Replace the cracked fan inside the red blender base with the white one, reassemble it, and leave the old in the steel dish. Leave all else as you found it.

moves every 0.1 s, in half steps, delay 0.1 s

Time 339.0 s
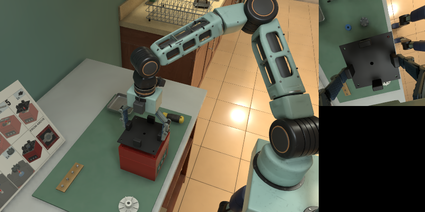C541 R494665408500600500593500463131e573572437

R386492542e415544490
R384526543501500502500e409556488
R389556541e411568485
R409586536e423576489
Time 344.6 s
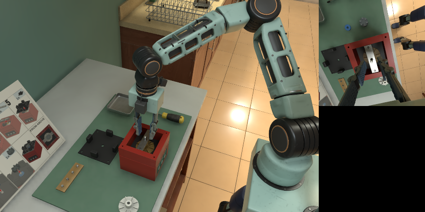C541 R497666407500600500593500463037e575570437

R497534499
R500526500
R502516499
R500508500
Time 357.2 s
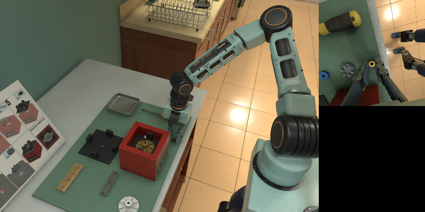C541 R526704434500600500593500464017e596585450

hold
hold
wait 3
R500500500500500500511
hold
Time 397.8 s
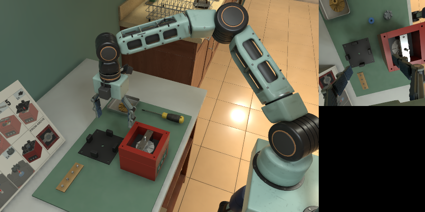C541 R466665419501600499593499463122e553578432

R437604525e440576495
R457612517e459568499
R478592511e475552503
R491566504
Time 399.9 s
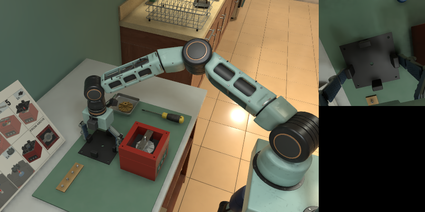C541 R453705424500600500593500464133e535606431

R500500500500500500490
R500500500500500500490
R500500500500500500490
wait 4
R500472500e505490502
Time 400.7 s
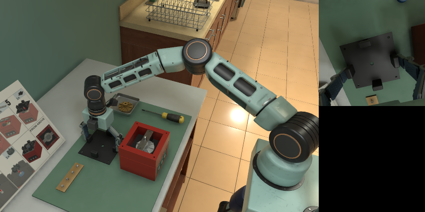C541 R453705424500600500593500464131e535605431

R502438499e511470502
R507400497e519448499
R512376491e526432494
R523370487e534426493
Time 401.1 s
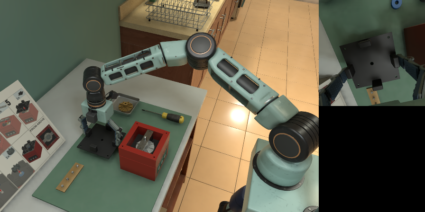C541 R453696424500600500593500464131e538599431

R535372480e543424494
R555384470e554422496
R572400459e568420497
R594434448e579426499
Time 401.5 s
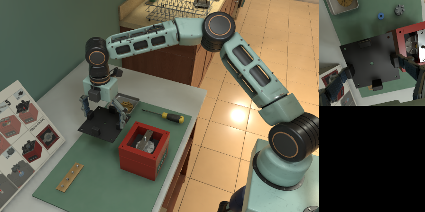C541 R461665420499600500593501464131e548582430

R608470441499500498500e584434500
R608512441e575452501
R600540444e560468500
R570546460e535486501
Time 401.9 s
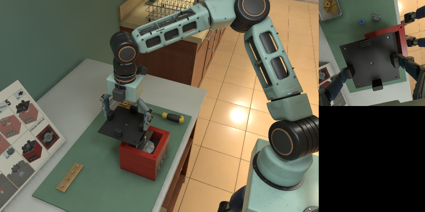C541 R483658408499600501593502464131e566567430

R541538478e513498506
R517526489
R507516495
R502506499
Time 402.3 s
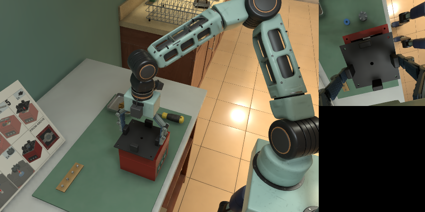C541 R494666401500600500593500464131e570565430

hold
hold
hold
R505500513
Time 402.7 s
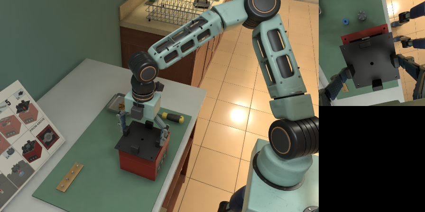C541 R494667401500600500593500464131e570565430

R510500526
R511500528
R508500520
R504502511
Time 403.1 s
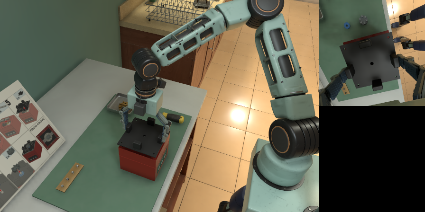C541 R496667406500600500593500464131e573565432

R502502506
hold
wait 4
R500502500
R500506500
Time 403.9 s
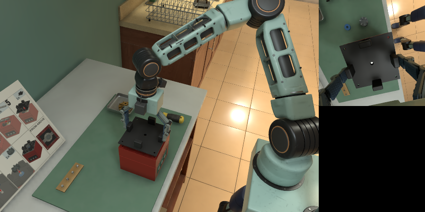C541 R496668407500600500593500464131e574565432

R500510500
R502510499
R502510499
R500510500
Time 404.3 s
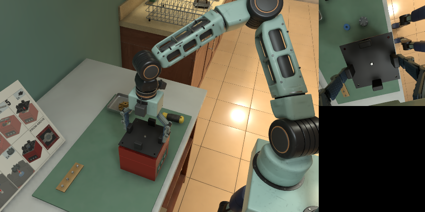C541 R496669407500600500593500464131e573566432

R500512500
R500512500
R500510500
R500506500
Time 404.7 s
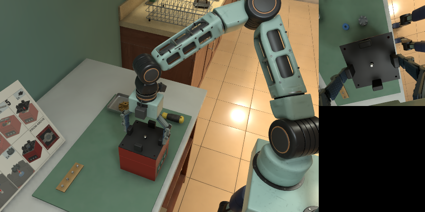C541 R497672407500600500593500464131e572567433

R500504500
R500498500
hold
hold
hold
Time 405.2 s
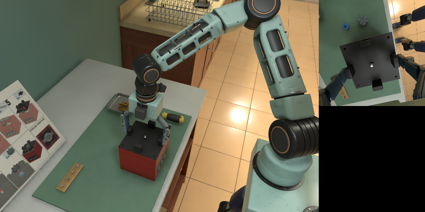C541 R497673407500600500593500464131e572567433

hold
hold
R500500500500500500510
hold
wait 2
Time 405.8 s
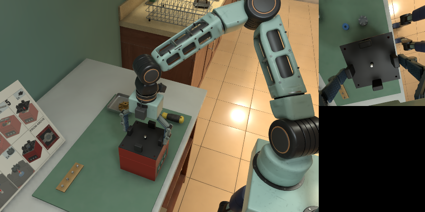C541 R497673407500600500593500464138e572567433

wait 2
R500476500
R495452498500500500460
R476440488500500500460
R448442477500500500460
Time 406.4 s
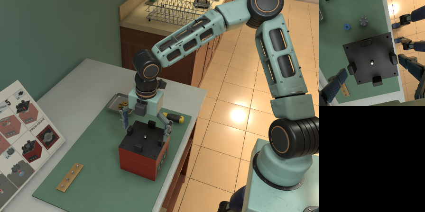C541 R496667407500600500593500464137e574565431

R415472462500500500460e423520483
R389508451500500500460e389544479
R378538447500500500460e377558471
R381550448500500500460e380566463
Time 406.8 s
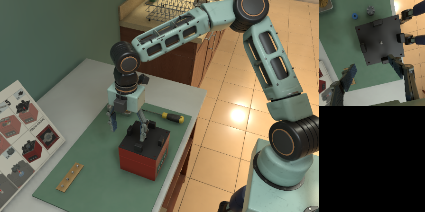C541 R479661400500600500593500464086e559568427

R385558448501500502460e388572456
R387566452501500504460e398576447
R389574451501498504473e403584437
R392578454e410590428
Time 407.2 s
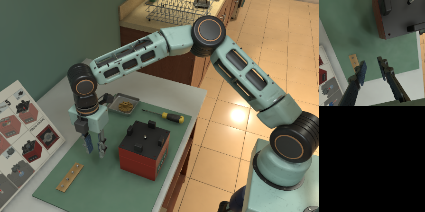C541 R453673389501600500593499464028e533585417

R398582458e419596420
R407586461
R435574472
R459554484
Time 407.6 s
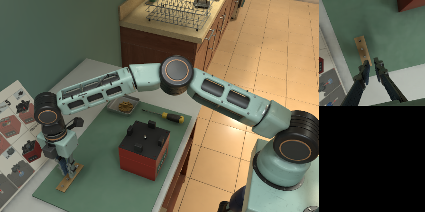C541 R434688380502600500593498465016e515606399

R481530496
R492518501
hold
hold
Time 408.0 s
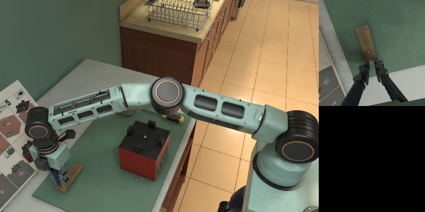C541 R426698377501600500593500465016e511614391

hold
hold
R500510500
R500520500
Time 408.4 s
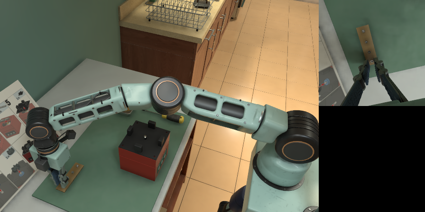C541 R426699377500600500593500465016e511614392

R500520500
R500512500
hold
hold
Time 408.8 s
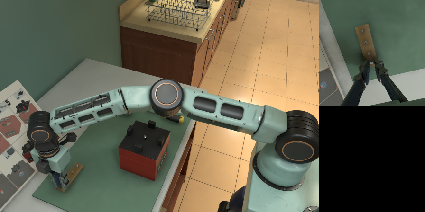C541 R426702377500600500594500465016e511616392

R498500501500500500484
hold
R500500500
hold
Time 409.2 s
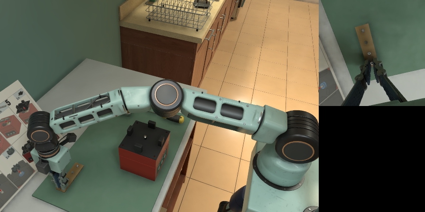C541 R426703377500600500594500465008e511616391

hold
hold
hold
hold
R508478505500490500500
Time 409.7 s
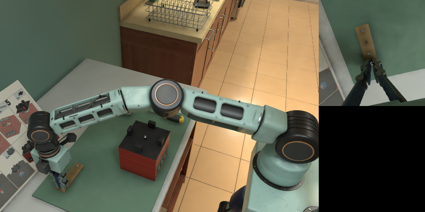C541 R426703377500600500594500465008e511616391

R518454514500478500500
R544432535500454500500e531440569
R567424551499434498500
R581418565499424498500
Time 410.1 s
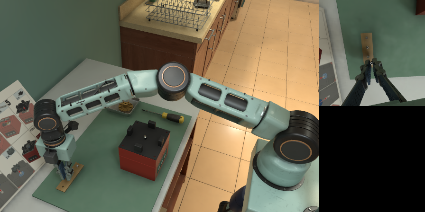C541 R432692382499600501599501489008e515608400

R586420567499420498500
R589426568499420496500e582444584
R592430571499420496500e586454578
R592434571499420498500e590460570
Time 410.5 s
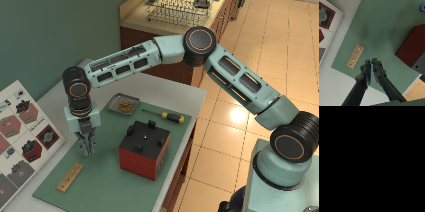C541 R451675397499600500588501547008e532591420

R596438574501418497500e596464565
R596444576501420497500e599474560
R596452576499420496500e601484555
R599470577499422496500e602496553
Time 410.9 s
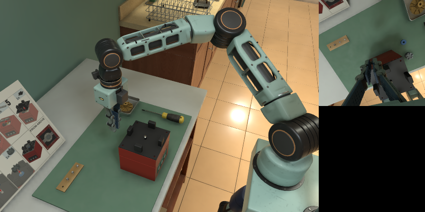C541 R472662413499600501546500589008e553583435

R592492571501428497500e594508547
R562518549499452498500
R532534526499478498500
R510530509
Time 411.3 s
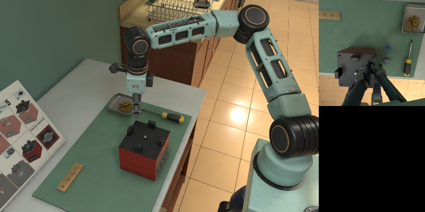C541 R489662425499600500503500600008e573584445

R503516503502498499500
hold
R500502500
hold
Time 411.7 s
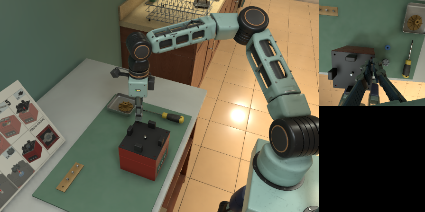C541 R490665426500600500501500600008e574585446

hold
R498502501
R496506500
R496510500
R496510500
R494510500
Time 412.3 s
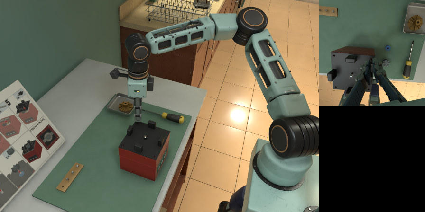C541 R489667426500600500501500600008e573586446

R494510500
R498508501
R500506500
R500506500
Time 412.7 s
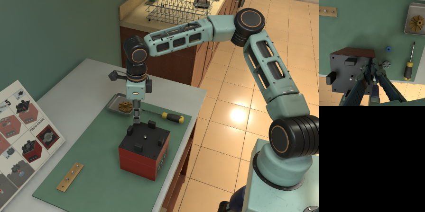C541 R488668426500600500501500600008e572587447

R500508500
R500508500
R500506500
R500506500
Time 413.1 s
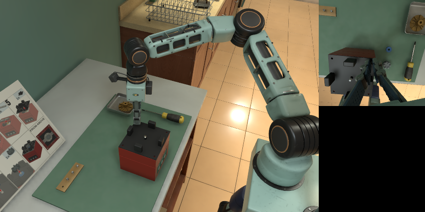C541 R488670426500600500501500600008e572588447

R500506500
R500500500
hold
hold
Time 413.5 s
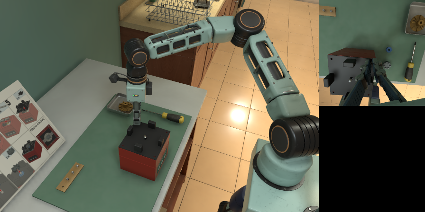C541 R488671426500600500501500600008e572588447

hold
hold
hold
R500500500498550501500
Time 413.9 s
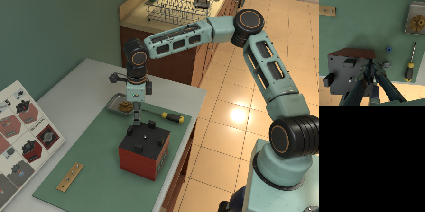C541 R488671426500600500501500600008e572588447

R500500500498598501500e499472486
R500500500500614500500
R500500500500618500500e496464478
R500500500499618498500
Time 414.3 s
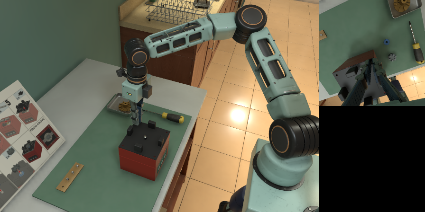C541 R488671426500600500556500583008e572582444

R500500500499616498500
R500500500502616499500e494464472
R500500500502616499500
R500500500499616498500
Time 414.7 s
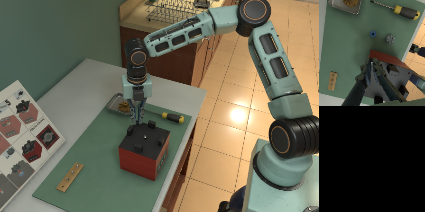C541 R488671426500600500598500519008e571574438

R500500500500616500500e490468469
R500500500502618499500
R500500500500616500500
R500500500500618500500
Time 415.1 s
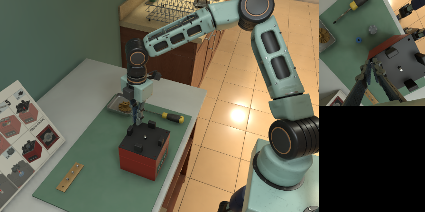C541 R488671426500600500569500428008e569567431

R502500499500616500500e489474466
R502500499500616500500
R500500500499616498500
R500500500499618498500e484480465
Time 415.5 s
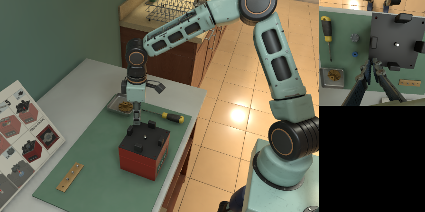C541 R488671426500600500498500400008e566560423

R502500499500618500500
R502500499500618500500
R502500499502616499500e488484468
R502500499502618499500
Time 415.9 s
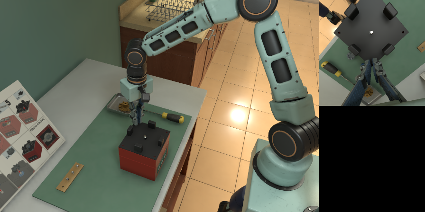C541 R488671426500600500415500447008e563556415

R502500499500616500500
R502500499500616500500
R502500499500616500500
R502498499500616500500e489494477
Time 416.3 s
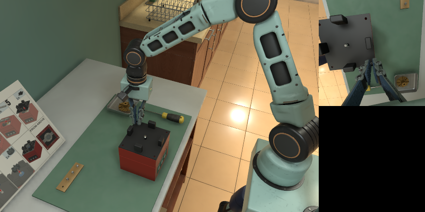C541 R488671426500600500403500523008e560553408

R502498499500616500500
R502498499500616500500
R502498499500608500500
R500498500500568500500
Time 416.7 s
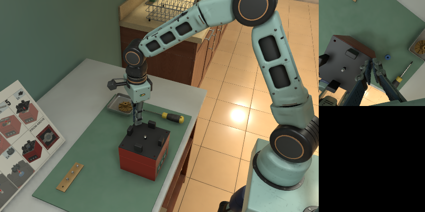C541 R488671426500600500456500590008e557552402

R500498500500524500500
hold
hold
R502498499500450500510
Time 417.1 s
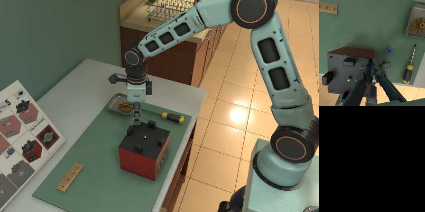C541 R488671426500600500496500600007e556551399

R500500500500402500508e513506529
R500500500500384500500
R501502502500384500500
R500500500500382500500
